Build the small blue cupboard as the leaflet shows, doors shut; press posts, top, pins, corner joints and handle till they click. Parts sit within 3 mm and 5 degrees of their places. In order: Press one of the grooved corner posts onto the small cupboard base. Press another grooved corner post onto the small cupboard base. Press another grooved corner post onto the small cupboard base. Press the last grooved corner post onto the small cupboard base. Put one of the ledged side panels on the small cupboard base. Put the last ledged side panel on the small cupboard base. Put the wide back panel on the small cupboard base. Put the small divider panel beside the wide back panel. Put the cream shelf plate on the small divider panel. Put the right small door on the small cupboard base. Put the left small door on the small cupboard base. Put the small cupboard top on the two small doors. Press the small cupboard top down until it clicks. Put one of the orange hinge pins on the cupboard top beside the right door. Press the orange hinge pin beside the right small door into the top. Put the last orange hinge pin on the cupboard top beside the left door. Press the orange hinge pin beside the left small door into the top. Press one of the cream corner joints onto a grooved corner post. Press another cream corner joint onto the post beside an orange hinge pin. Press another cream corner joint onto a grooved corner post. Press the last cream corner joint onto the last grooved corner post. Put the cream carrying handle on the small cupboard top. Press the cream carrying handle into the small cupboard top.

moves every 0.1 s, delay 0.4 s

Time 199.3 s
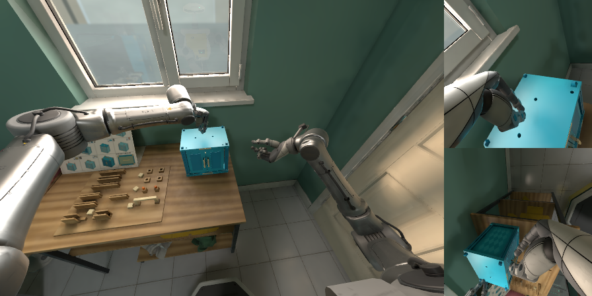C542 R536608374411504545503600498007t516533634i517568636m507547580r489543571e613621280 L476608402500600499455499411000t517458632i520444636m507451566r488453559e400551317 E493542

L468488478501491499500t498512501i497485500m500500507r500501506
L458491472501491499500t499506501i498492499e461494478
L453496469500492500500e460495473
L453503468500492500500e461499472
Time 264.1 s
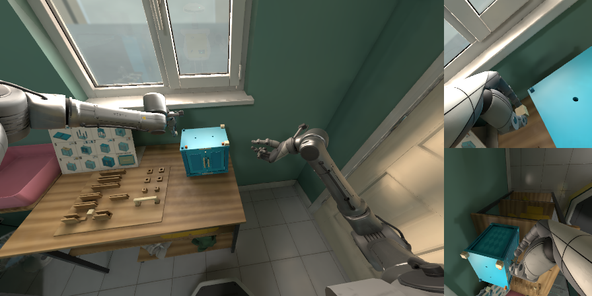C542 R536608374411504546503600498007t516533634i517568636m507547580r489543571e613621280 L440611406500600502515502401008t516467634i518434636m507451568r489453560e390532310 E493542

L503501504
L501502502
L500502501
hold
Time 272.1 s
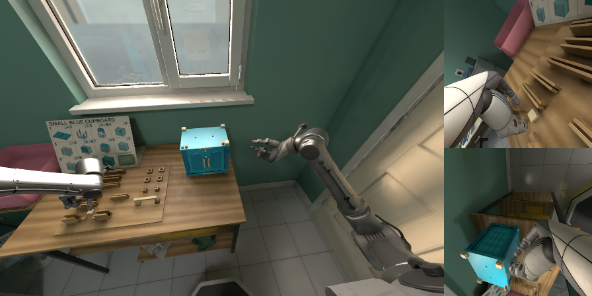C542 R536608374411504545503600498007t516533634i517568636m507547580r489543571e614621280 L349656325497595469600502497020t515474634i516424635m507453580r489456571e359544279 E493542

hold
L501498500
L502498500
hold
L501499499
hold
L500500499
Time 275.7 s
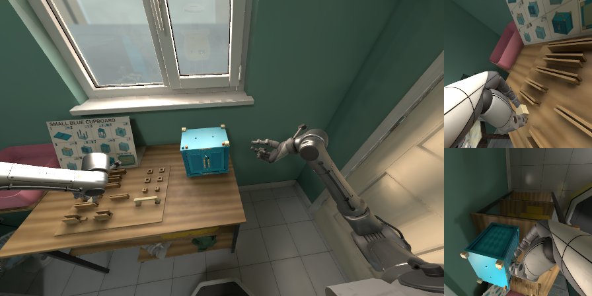C542 R536608374411504545503600498007t516533634i517568636m507547580r489543571e614621280 L360646332489595471596503474007t516465634i517433635m507451568r489454560e359539280 E493542

L548479523500513499500t501482494
L548479525500513499500t501482494
L548480524500513500500t501482494e525490525
L548480524500513500500t501482494
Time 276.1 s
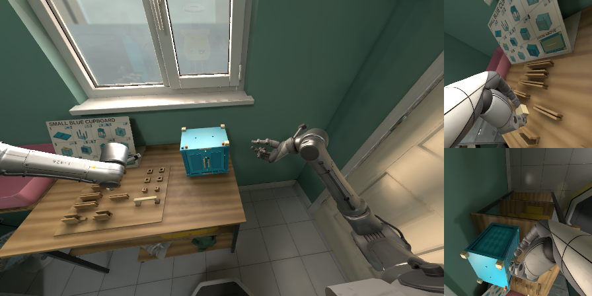C542 R536608374411504545503600498007t516533634i517568636m507547580r489543571e614621280 L379637342482595474588503452007t516465634i517433635m507451568r489454560e365534287 E493542

L548479523500513500500t501482494
L547479523500513499500t501482494
L547479523500513499500t501482494e527491520
L547480523500513500500t501482494e529491520
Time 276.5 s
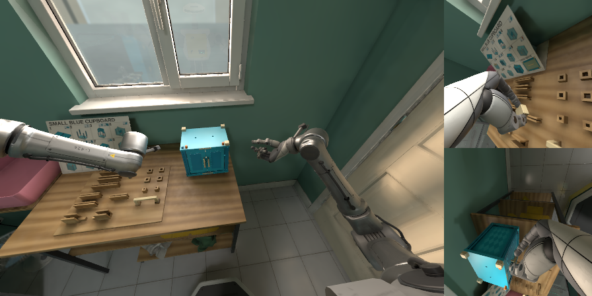C542 R536608374411504545503600498007t516533634i517568636m507547580r489543571e614621280 L399629352478595477577503437007t516465634i517433635m507451568r489454560e373531296 E493542

L548479524501514500500t501482494e530492519
L548481523501515500500t501482494e529493517
L547481524500516499500t501482494e528493515
L546482523500517499500t501482494e528495514
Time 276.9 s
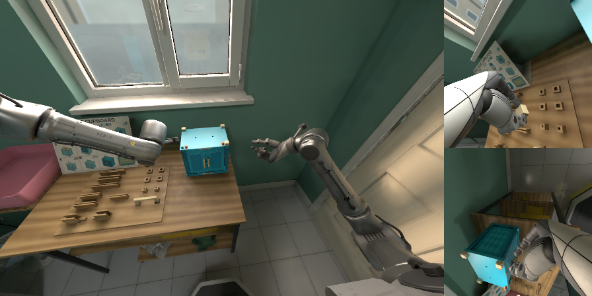C542 R536608374411504545503600498007t516533634i517568636m507547580r489543571e614621280 L418621362475595481564502423007t516465634i517433635m507451568r489454560e383527305 E493542

L542485520501518499500t501482494e523497511
L536489517501519499500t501482494
L525493512501517499500t501482494
L515497507501514500500t501482494
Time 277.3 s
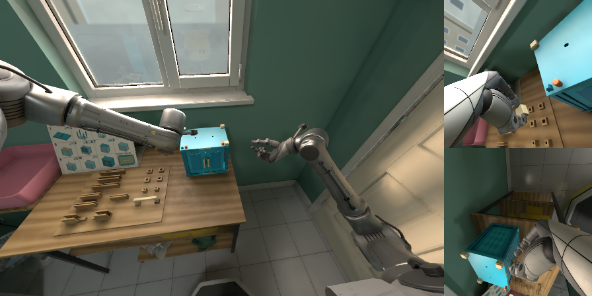C542 R536608374411504545503600498007t516533634i517568636m507547580r489543571e613621280 L437613373471595487546502411007t516465634i517433635m507451568r489454560e395524312 E493542

L506500502501510499500t501482494
L502501500500507499500t501482494
L500501499500504499500t501482494
Lt501482494
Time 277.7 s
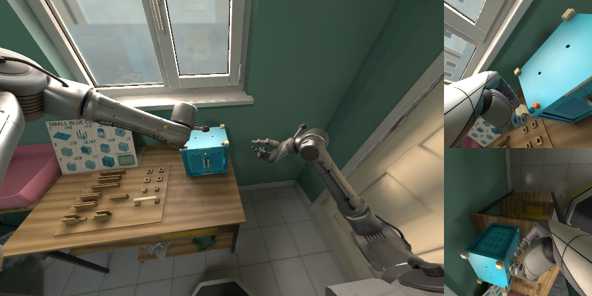C542 R536608374411504545503600498007t516533634i517568636m507547580r489543571e613621280 L451609380469595495523502403007t516465634i517433635m507451568r489454560e402522315 E493542

L499500499500501500500t501482494
Lt501482494
L499499499501501500500t501482494
Lt501482494
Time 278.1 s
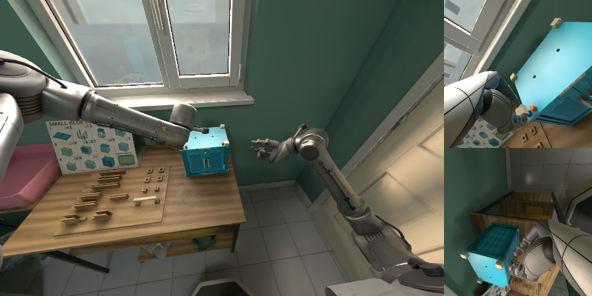C542 R536608374411504545503600498007t516533634i517568636m507547580r489543571e613621280 L453610381469595498514502401007t516465634i517433635m507451568r489454560e402523315 E493542

Lt501482494
Lt501482494
Lt501482494
Lt501482494
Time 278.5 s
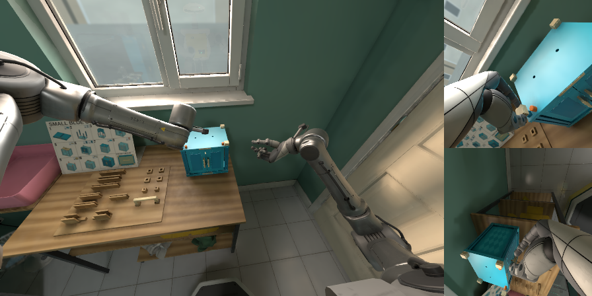C542 R536608374411504545503600498007t516533634i517568636m507547580r489543571e613621280 L453610381469595499513503401007t516465634i517433635m507451568r489454560e401523315 E493542

Lt501482494
L498499498t501482494
Lt501482494
Lt500482494
Lt500482494
Lt500482494
L500500499t500482494
Lt500482494
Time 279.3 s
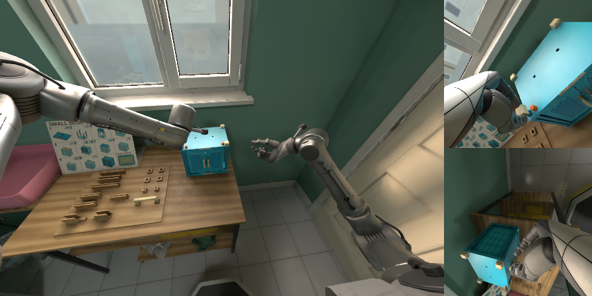C542 R536608374411504545503600498007t516533634i517568636m507547580r489543571e613621280 L452610381469595499513503401007t516465634i517433635m507451568r489454560e401523314 E493542

L500501499t500482494
L500501498t500482494
L500503498t500482494
L499505498t500482494
L499508499t500482494
L499511499t500482494
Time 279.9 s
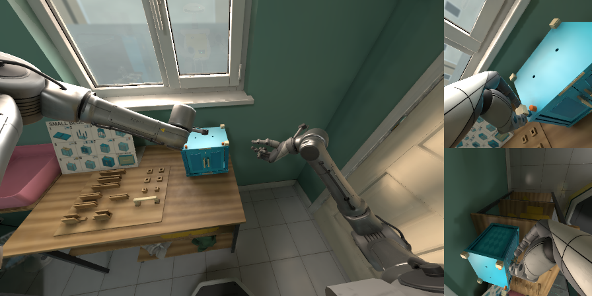C542 R536608374411504545503600498007t516533634i517568636m507547580r489543571e613621280 L452611381469595499513503401007t516465634i517433635m507451568r489454560e401523315 E493542

L499512499500499499500t500482494e503507503
L499512498t500482494i503519493
L499511498t500482494
L498506499t500482494
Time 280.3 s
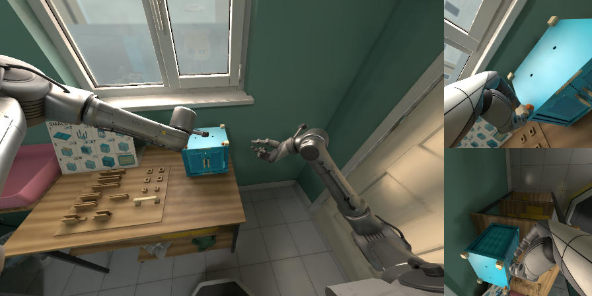C542 R536608374411504545503600498007t516533634i517568636m507547580r489543571e613621280 L453613381469595499513503401007t516465634i517433635m507451568r489454560e401525315 E493542

L499501499t501482494i503518494
L499497498t502481494
L499495498t502481494
L499495498t502481494
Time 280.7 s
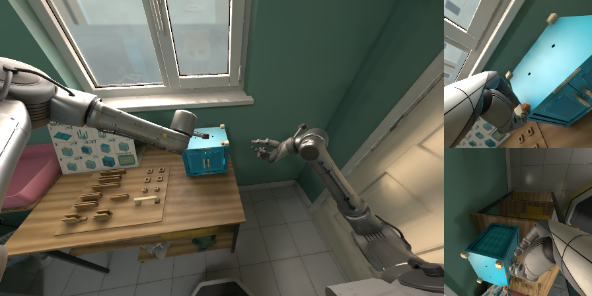C542 R536608374411503545503600499007t516533634i517568636m507547580r489543571e613621281 L452615382469595499514504401007t516465634i517433635m507451568r489454560e402527317 E493542

Lt502481494
Lt502481494
Lt501482494
Lt501490497i502511497
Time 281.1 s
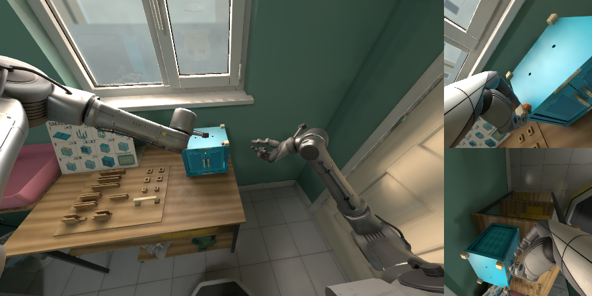C542 R536608374411504545503600498007t516533634i517568636m507547580r489543571e613621280 L453614380470595498514502401007t516465634i517433635m507451568r489454560e401526315 E493542

L499496499t500499500i500501500
Lt500501500i500499500
L499496499
Lt500500499i500499499
Lt500501500i500499500
Lt500504500i500496500
